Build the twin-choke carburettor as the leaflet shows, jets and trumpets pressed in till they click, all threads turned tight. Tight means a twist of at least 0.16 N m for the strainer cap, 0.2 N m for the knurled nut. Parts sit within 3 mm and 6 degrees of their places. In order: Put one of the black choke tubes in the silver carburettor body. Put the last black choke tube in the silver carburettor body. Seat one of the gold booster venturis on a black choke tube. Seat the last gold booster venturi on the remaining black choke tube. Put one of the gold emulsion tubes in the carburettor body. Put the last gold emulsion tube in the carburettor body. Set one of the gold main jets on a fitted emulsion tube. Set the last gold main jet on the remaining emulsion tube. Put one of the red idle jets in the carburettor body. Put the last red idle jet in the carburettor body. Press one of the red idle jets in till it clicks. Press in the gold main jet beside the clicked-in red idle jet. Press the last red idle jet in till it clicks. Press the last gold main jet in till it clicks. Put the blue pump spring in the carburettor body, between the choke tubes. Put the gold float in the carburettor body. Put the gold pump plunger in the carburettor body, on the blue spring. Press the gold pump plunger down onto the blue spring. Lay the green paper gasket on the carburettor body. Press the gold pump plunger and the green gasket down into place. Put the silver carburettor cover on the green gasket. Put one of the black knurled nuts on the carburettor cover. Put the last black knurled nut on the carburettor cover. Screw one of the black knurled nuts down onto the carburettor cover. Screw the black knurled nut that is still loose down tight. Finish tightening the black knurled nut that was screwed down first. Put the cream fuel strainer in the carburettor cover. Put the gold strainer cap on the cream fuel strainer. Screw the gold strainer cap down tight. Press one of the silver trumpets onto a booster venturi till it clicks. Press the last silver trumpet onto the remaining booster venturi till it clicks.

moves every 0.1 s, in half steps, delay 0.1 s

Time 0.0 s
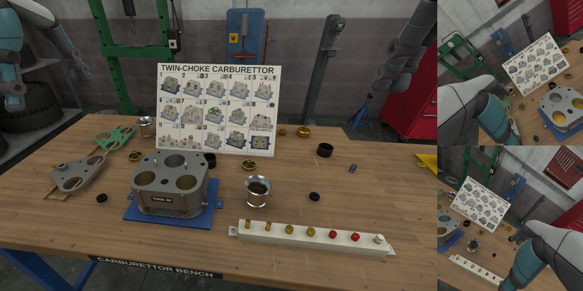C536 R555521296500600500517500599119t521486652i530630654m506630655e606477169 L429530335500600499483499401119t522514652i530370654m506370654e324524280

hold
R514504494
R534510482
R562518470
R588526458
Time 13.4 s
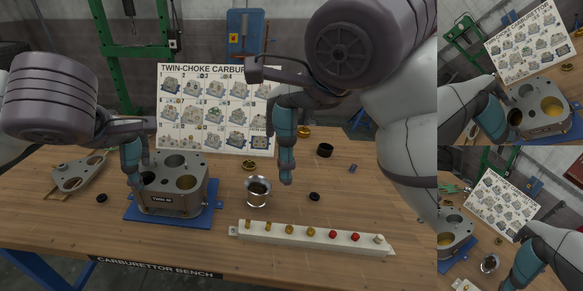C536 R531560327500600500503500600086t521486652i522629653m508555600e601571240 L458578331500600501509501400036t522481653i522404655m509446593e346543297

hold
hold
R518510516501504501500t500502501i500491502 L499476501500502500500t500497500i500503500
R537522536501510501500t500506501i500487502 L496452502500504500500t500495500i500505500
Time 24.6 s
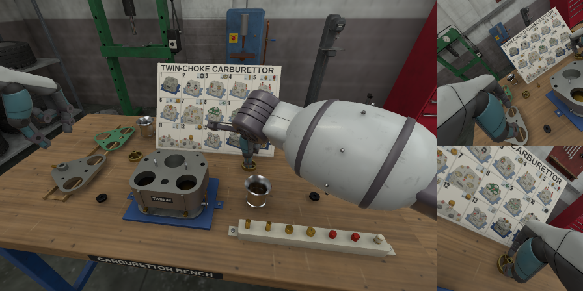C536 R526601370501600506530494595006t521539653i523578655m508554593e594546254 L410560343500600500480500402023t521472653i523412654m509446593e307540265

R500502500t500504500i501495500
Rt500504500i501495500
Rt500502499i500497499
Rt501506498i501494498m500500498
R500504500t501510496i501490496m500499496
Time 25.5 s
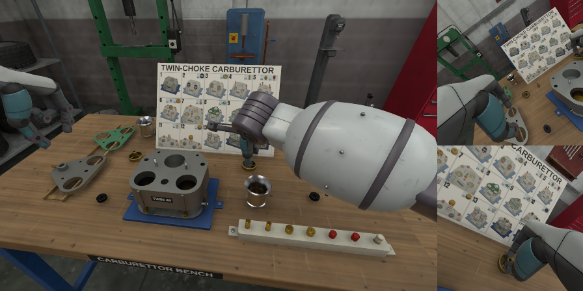C536 R526601370501600506530494595000t521543652i524573654m508554589e594546254 L410560343500600500480500402023t521472653i523412654m509446593e307540265

R496462496m500500496
R482442481501502499500
R465434464499504499500t502508498i501493498m500500496
R449422452499506499500t501506498i500494498e495462506
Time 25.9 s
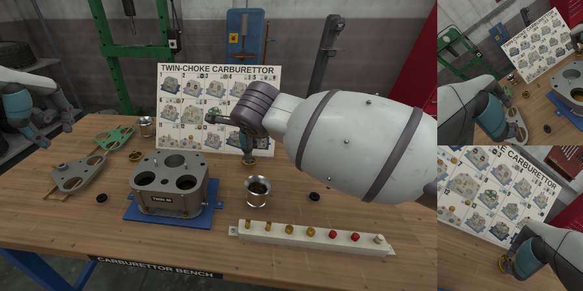C536 R524595369501600507531493595000t521543653i524573655m508554584e594543254 L410560343500600500480500402023t521472653i523412654m509446593e307540265

R439414443500506500500t502508498i501493498m500500496e489450509
R431414436499506499500i501491497m500501497e481452515
R427412432499508499500t502510497i502490497e474450520
R422426425497508500500t501511497i501489497m500501499e473456521
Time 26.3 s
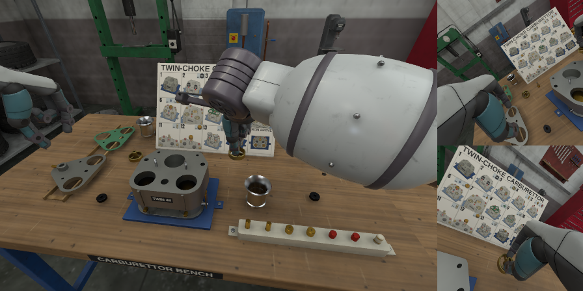C536 R512577357502600507535493593001t522543653i524573655m508555580e592534256 L410560343500600500480500402023t521472653i523412654m509446593e307540265

R419440422497506500500e469458523
R413462417499506499500e459464531
R413478417499506499500i502489496e458474535
R427506429497506500500e461490532
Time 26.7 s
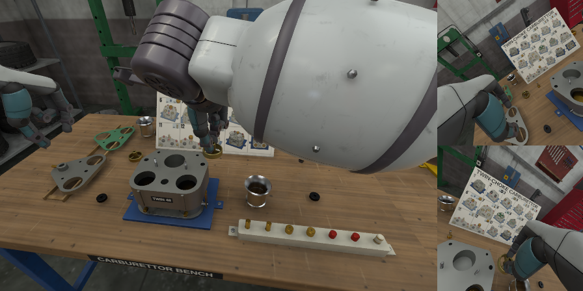C536 R495564341502600507540493591001t521543653i524573655m508555579e586525260 L410559343500600500480500402023t521472653i523412654m509446593e307540265

R446524449497506500500e468496527
R469540472e477510520
R485544487497502500500
R496530496
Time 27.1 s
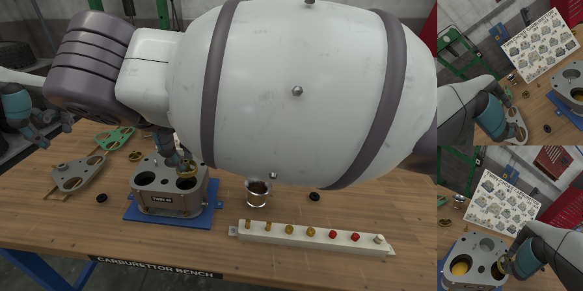C536 R483568329503600507543493590001t521543653i524572655m508555579e580525266 L410560343500600500480500402023t521472653i523412654m509446593e307540265

Rt502508498i501493498
Rt501505499i500496499
Rm500500501
R500500500m500500502
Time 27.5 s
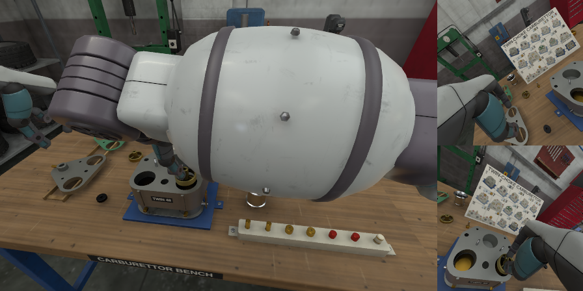C536 R483572329502600506544494590001t522543653i524573655m508555579e579527266 L410560343500600500480500402023t521472653i523412654m509446593e307540265

R500506500499500499500
R500510500
R499512499
R499512499
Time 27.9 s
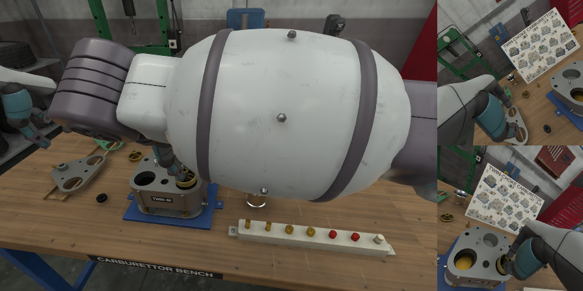C536 R483573329503600505544494590001t522542653i524573655m508555581e579528267 L410560343500600500480500402023t521472653i523412654m509446593e307540265

R500512500
R500510500
R500506500
hold
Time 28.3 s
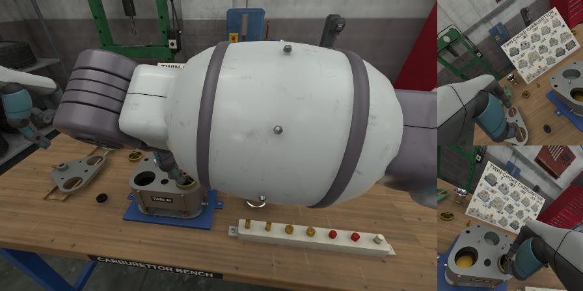C536 R482576329503600505544494590001t522542653i524573655m508555581e579529267 L410560343500600500480500402023t521472653i523412654m509446593e307540265

hold
R501510499t501504499i501496499m500500501
R503520500t500501500i500499500
R501516501t500499500i500501500m500500499
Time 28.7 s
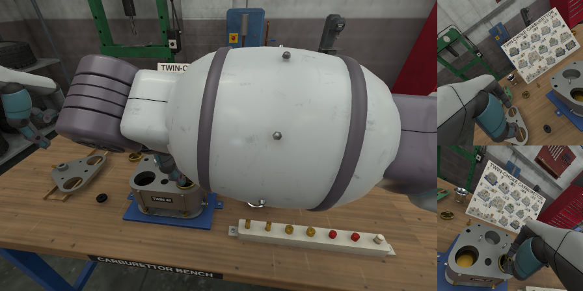C536 R483577329503600505544494590001t522542653i524573655m508555581e579530267 L410560343500600500480500402023t521472653i523412654m509446593e307540265

Rm500500499
Rt500499500i500501500
Rt500499500i500501500
Rt500497500i499503500
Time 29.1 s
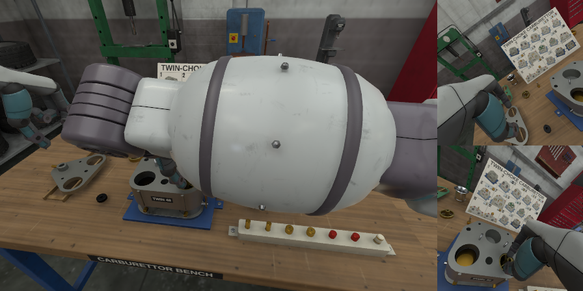C536 R483579329503600505544494590004t521541653i524575655m509555580e579531267 L410560343500600500480500402023t521472653i523412654m509446593e307540265

Rt500495500i499506500m500500502
Rm500501505
Ri500503500m500499508
Rt500497500m500500505
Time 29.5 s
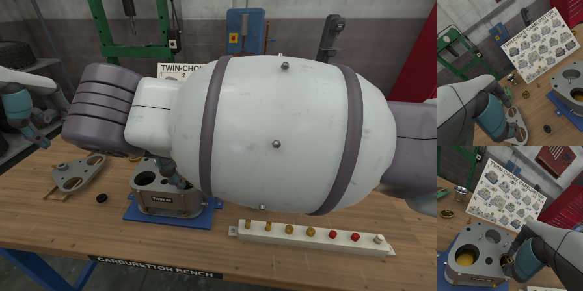C536 R483578329503600505544494590009t521538653i523580655m509556584e579531267 L410560343500600500480500402023t521472653i523412654m509446593e307540265

R499496499t500497500 L500502503t500499500
R500474500500498500500t501496500m500500503e500484497 L510518519500496500500t500496500i500503500
R503452500500494500500t500497500i499501499m500500503e506468490 L522538541500492500500
R516444501499490501500t500496500i499504499 L536560565503488500500t500496500i500503500
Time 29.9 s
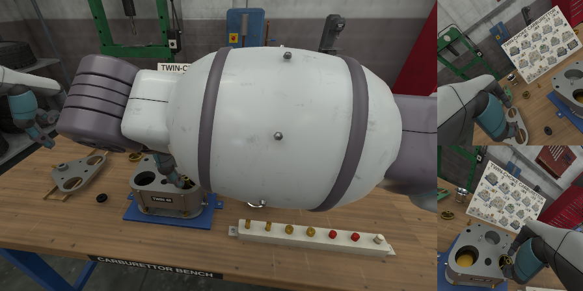C536 R483575329503600505543494590012t521535653i523581655m509555589e579530267 L412562345500600500482500402020t521470653i523413654m509446593e308541266

R534454501496486502500t500494500i499507499m500500503 L544576580504484501500t500497500i500503500
R571464499496480502500t500494500i499507500 L550584588506482500500t500497500i500503500e556528558
R603472498496476502500 L552586589506482500500t500497500i500503500e561528557
R626478494497474503500 L550582585506482500500t500501500i500499500e566534556
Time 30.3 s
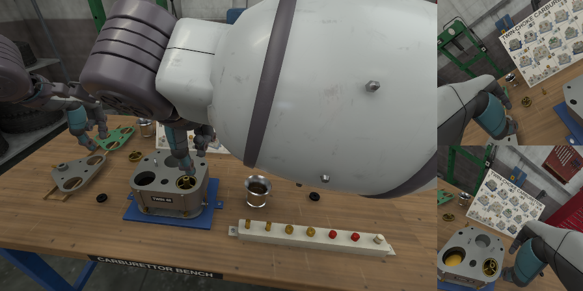C536 R493566329502600503532496595022t521529653i522587654m509555592e587525259 L421578362500600502494502400015t521467653i523417654m509446593e318546277

R629478494497472503500 L547578579506484500500t501495499i501505499m500500498e562534550
R627480496496472502500 L535566563506486500500t500500501i500500501m499500500e552530538
R619480496496474502500 L521548543506490500500t500499500i500501500e531520522
R595482496499480501500 L508524521t501491498i501508498m500500498
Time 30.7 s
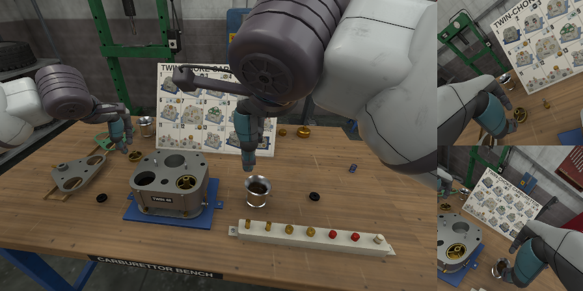C536 R520561328501600501512499599023t521528653i522588654m509555592e606529236 L430593377500600504505504400012t522464653i523419655m508446592e331552287

R565488496499486501500 Lt500499500i500502500m501500500
R531492498 Lt500495499i500505499m500500499
R510498501500498500500 L499500501t500492498i501508498m500500497
Lt499503501i499498501m500500501
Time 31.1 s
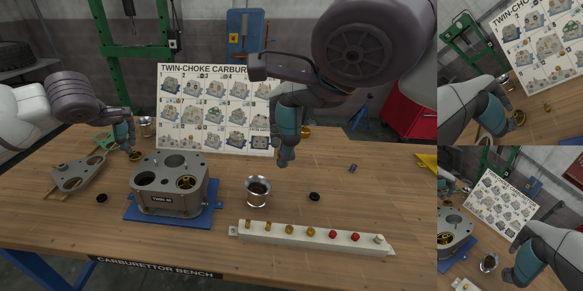C536 R531559327500600500503500600023t521528653i522588654m509555592e613532224 L430594379500600505506505400006t522460652i524423654m509446592e333553289

hold
L501502501
L502510510i500497500
L501522520499498499500
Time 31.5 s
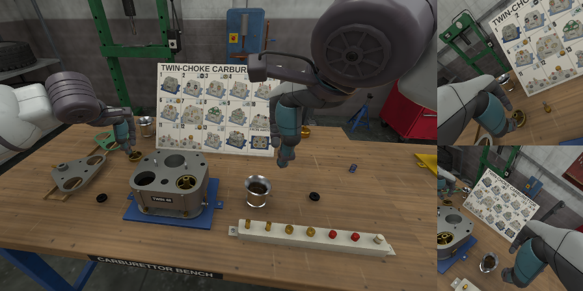C536 R531559327500600501503499600023t521528653i522588654m509555592e614532224 L430595379500600506506506400010t521463653i523420655m509446593e333553289

L499532516
L500536506500500500500t501497500i500502500
L500524500t500494500i500504500
L500510500
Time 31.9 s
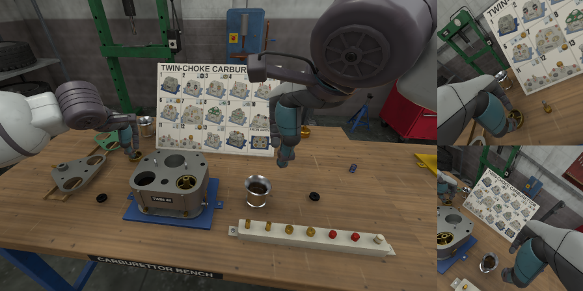C536 R531559327500600500503500600023t521528653i522588654m509555592e614532224 L431602382500600505506505400009t521462653i523421655m509446593e334556289

Lt500495500i500504500
L500502500t500495500i500504500
Lt500499500i500499500
Lt501496499i501504499m500500499
Lt501494498i501505498m500500497
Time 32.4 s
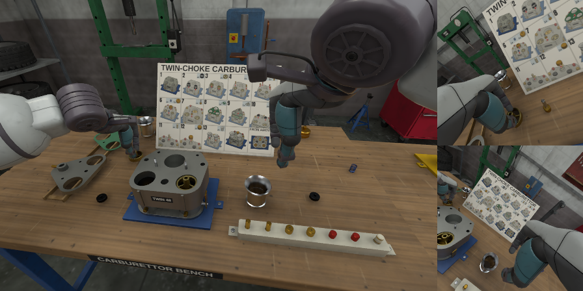C536 R531559327500600501503499600023t521528653i522588654m509555592e614532224 L431602382500600505506505400002t521457654i524424655m509446593e334557289

L500504500m500501496
Lt501494498i501506499m500500496
Lt501493498i501506499m500500496
L500498500i501508498m500500496
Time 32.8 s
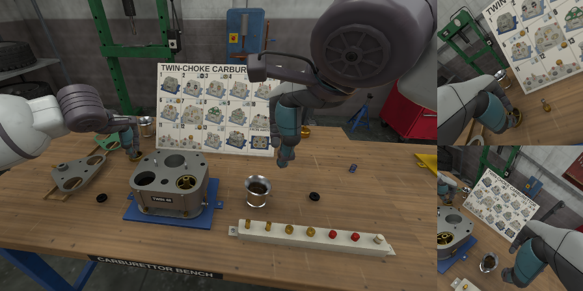C536 R531559327500600501503499600023t521528653i522588654m509555592e614532224 L431602382500600505506505400000t522456653i524425654m509446589e334557289

L500482500t501492498i501509498m500500496
L501462496t501491497i501509497m500500496
L512442478t501489497i501510497m500500497e500472503
L523432459t501488496i502511496m500500497e502466504
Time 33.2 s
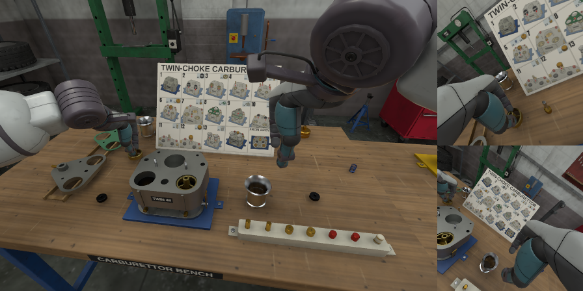C536 R531559327500600500503500600023t521528653i522588654m509555592e614532224 L431599381500600505506505400000t521456653i524426655m509446584e334556289

L533418441500498500500e507466507
L540412428i502511497m500499497e509462508
L545410422e518458513
L548416417e524460516
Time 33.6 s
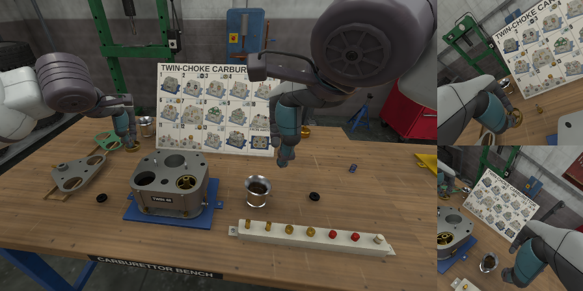C536 R531559327500600501503499600023t521528653i522588654m509555592e614531224 L437582370501600506507506400000t521455653i524426654m509446581e335549290

L553428408499498501500e525464517
L557442400e531468519
L559464397e537478522
L559482397e541484523
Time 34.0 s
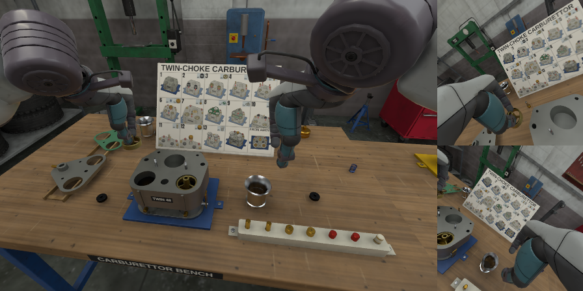C536 R531559327500600500503500600023t521528653i522588654m509555592e614532224 L447567351500600506508506401000t521455653i524426655m509445580e339541293

L550506414t502489497m500499499e532482518
L537524437e523470510
L522540463e512486505
L510542482e506504503
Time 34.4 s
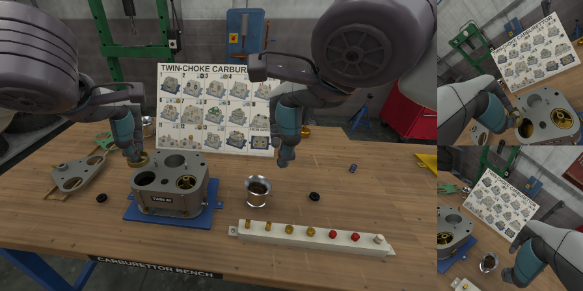C536 R531559327500600500503500600023t521528653i522588654m509555592e614532224 L457567333499600506508506401000t521455653i524426655m509444579e346537297

L503532494e501514501
hold
hold
hold
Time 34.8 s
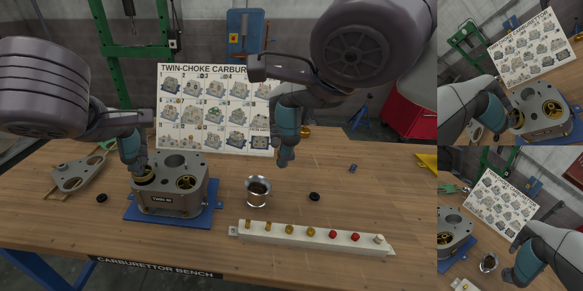C536 R531559327500600500503500600023t521528653i522588654m509555592e614532224 L458573331499600505508505400000t521455653i524426655m509444579e346538297

L500500500500498500500
hold
L500506500501500496500
L499510499503500494500
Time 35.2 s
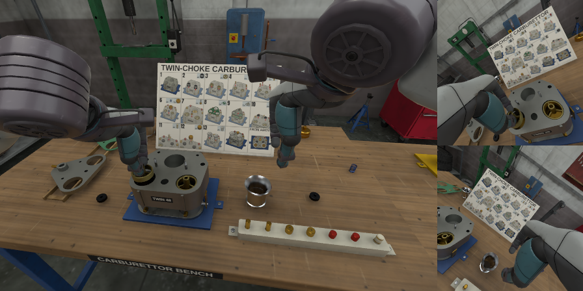C536 R531559327500600501503499600023t521528653i522588654m509555592e614532224 L458573331499600505509505401000t521455653i524426655m509444579e346538297

L497512500503500494500
L499512501
L500512500
L500510500t503489497
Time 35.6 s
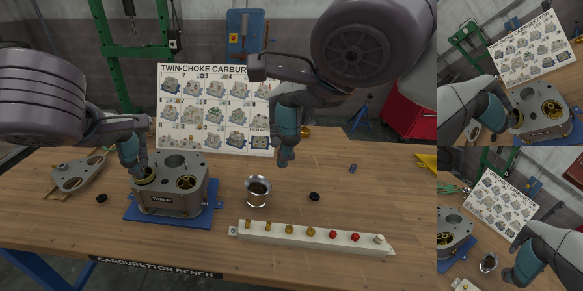C536 R531559327500600501503499600023t521528653i522588654m509555592e614532224 L458575331503600507509506401000t521455653i524426655m509444579e344540296

hold
L500502500
hold
hold
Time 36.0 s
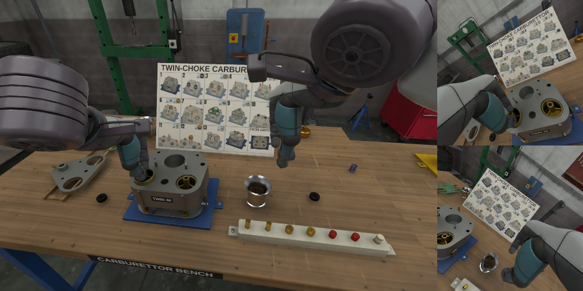C536 R531559327500600501503499600023t521528653i522588654m509555592e614532224 L458577331503600507509506401000t522455653i524426655m509444579e344541296

L500510500t501494498i500506498
L500518500500502500500t499500500i500501500
L500516500t500501500i500499500
hold
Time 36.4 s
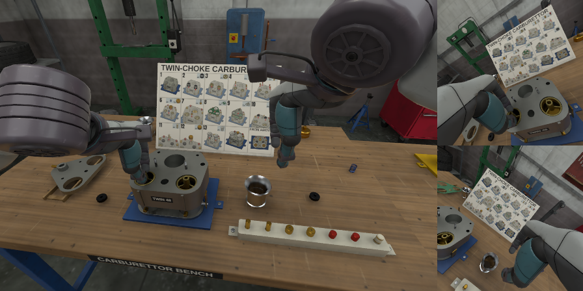C536 R531559327500600501503500600023t521528653i522588654m509555592e614532224 L458579331503600507508506401002t521457653i524425655m509444579e344542296

Lt501500500i500499500
Lt501501500i500499500
Lt500505500i499495500m500500501
Lt500508500i499494500m500499504
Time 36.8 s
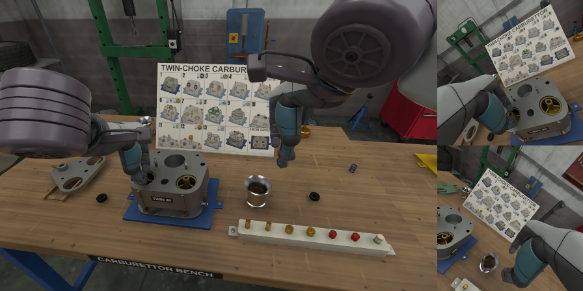C536 R531559327500600501503499600023t521528653i522588654m509555592e614532224 L458580331503600507508506401004t522458653i524424655m509444579e344543296

Lt500506500i499496500m500501508
Lt500505500i500499500m500504508
R500504497t500502500i500499500 L501496499t500505501m500501508
R498520485500506500500t500506500i500496500 L501474499499502501500t500506501m499498504
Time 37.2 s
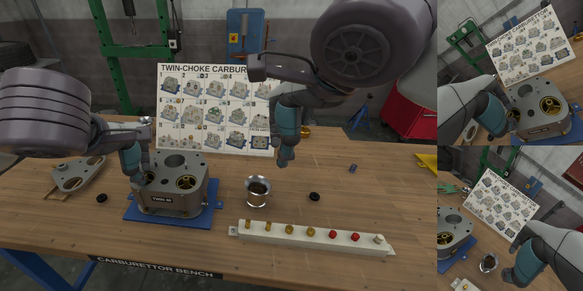C536 R531559327500600500503500600023t521528653i522588654m509555592e614532224 L458579331503600507508506401008t522461653i523419655m509447587e344543296

R494542468503514500500t500505500i501492500 L499450499499504501500i500499500m499498504e499470499
R488568447504522498500t500504500i500496500 L486442504499506501500t500505500i499496500m500500503e487466491
R486586434506528500500t500503500i500496500 L468450509497510500500t500506500i499493500m500500502e466472478
R486594434506530500500t500503500i501496500 L432462517496512502500m500501502
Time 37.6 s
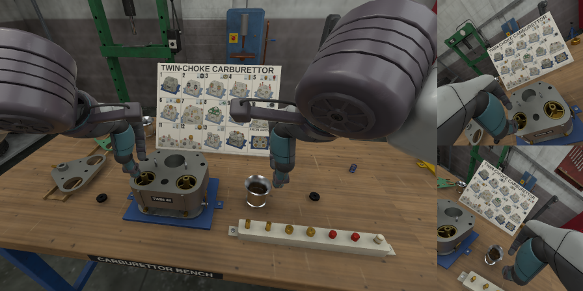C536 R530569319500600503515497599015t521533653i523582655m509555592e615534221 L456570331502600505505505400017t521468654i523417655m508445592e343538295

R487594443504530498500t500503500e507528493 L399472526496516502500
R489578464504524498500t500499500i500501500e499520504 L379478531496518502500
R493556483503516497500t500503499i500497499m500499499 L373480531496518502500
R498530496t499500500i499500500m500499501 L374480530496518502500
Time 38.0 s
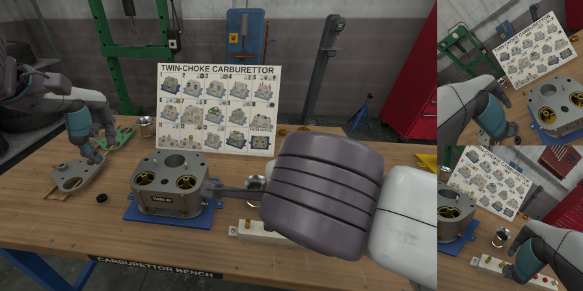C536 R527587309501600507534493594012t522535653i524580655m509555592e617540219 L435564336501600502493502400023t521472653i523412655m508446593e326537283

Rt500499500i500501500 L384480528496516502500e420504418
R500500500500502500500t500503500i500498500m500500499 L408482522496512502500e447496439
Rt501509498i501492498m500499496 L436488515497510503500
Rt501511497i501489497 L468496509
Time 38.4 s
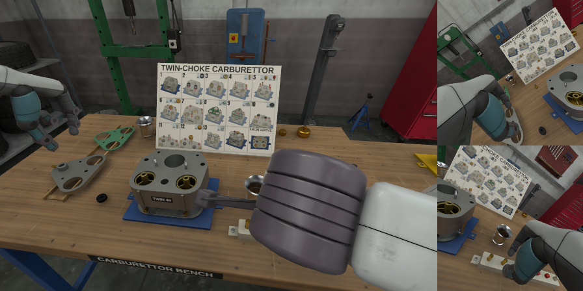C536 R527590309502600507536493593009t521537653i523578654m509554592e616542220 L413560342500600499482499402023t521472654i523412655m508446593e309538267

R501502501t500498501i500502501m500500502
Rt499496501i499505501m500501503
Rt500499501i500501501m500501500 L501500499
Rt500498501i500502501m500501501
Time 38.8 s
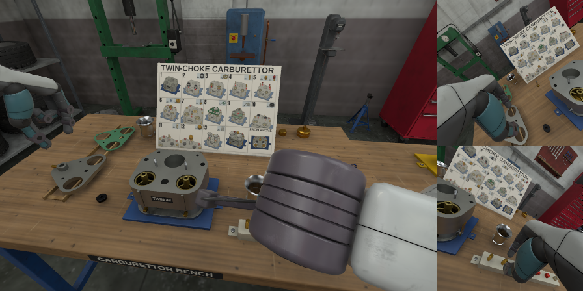C536 R528590309502600507536493593005t521539652i524576654m509554592e616542220 L411560343499600499480499402023t521472654i523412655m508446593e307538265

Ri500502501
R503506505
R507516517
R507526517499498501500
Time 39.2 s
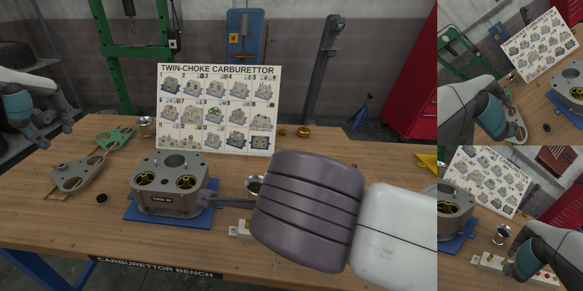C536 R528591309502600507536493593007t521538653i524578655m509555593e616542220 L410560342499600499480499402023t521472654i523412655m508446593e307538265

R503532511
R500528503500500500500t500504500i500497500
R499516499t500506500i500495500
R500506500
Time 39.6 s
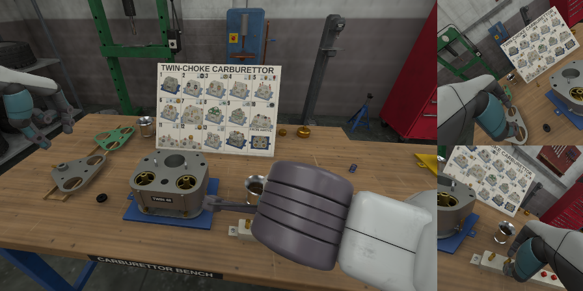C536 R528597311502600506536494593005t522540653i524577655m509555593e616545220 L411560342499600499480499402023t521472654i523412655m508446593e307538265

R500502500t500505500i501495500
R500502500t500505500i501495500
Rt500501500i500498500
R500502500t500504498i500496498m500500499
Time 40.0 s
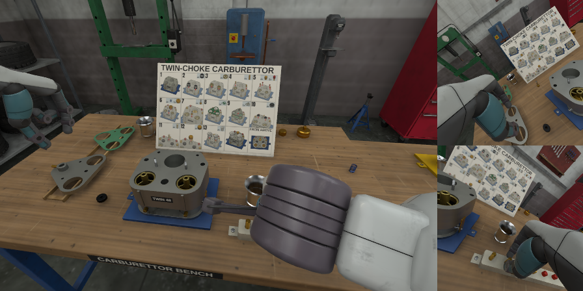C536 R528597311502600506536494593000t521544654i524572656m509555593e616545220 L411560342499600499480499402023t521472654i523412655m508446593e307538265

Rt501509497i501492497m500499496
Rt501512496i502489496
Rm500500496
Rm500500496
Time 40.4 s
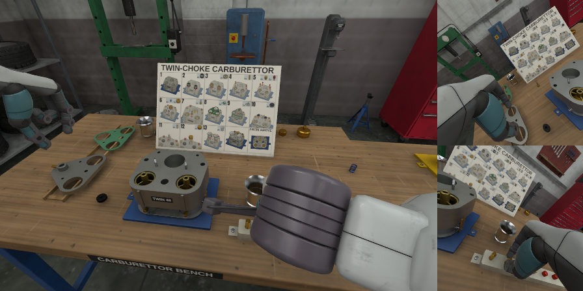C536 R528597311502600506536494593000t521545653i524571655m509554589e616545220 L411560342499600499480499402023t521472654i523412655m508446593e307538265

R500488500i502489497m500500496
R500464500t502511497m500500496
R500440500500498500500m500500496e503472497
R497422500500494500500e499462499
